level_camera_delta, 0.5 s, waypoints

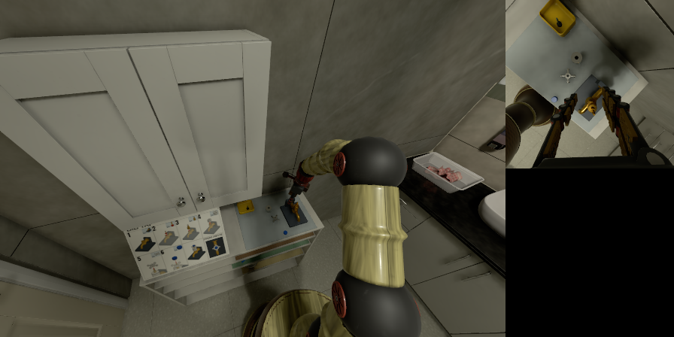R 216 784 556, -9 99 14, 47 -8 88, 54. Camera 963, 0 70 71, 100 0 0

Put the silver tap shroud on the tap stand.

R414552518529546536502
